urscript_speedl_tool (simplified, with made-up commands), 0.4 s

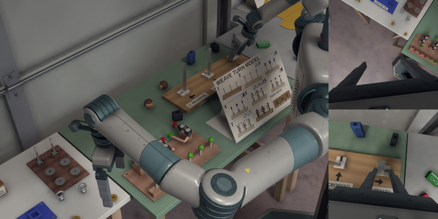R 287 1296 1910, -28 92 29, 73 1 68, 49. L -185 978 841, 0 100 0, 17 0 99, 128. Base. Camera 1357, -3 65 76, 100 5 0

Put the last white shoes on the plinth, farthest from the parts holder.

right: speedl(in_tool([-0.007, 0.001, 0.027, 0.00, -0.01, 0.00]), a=5)
right: rq_move(134)
left: speedl(in_tool([0.002, 0.003, 0.000, 0.00, 0.00, 0.00]), a=5)
left: rq_move(0)
set_base([0.000, 0.000, 0.000])
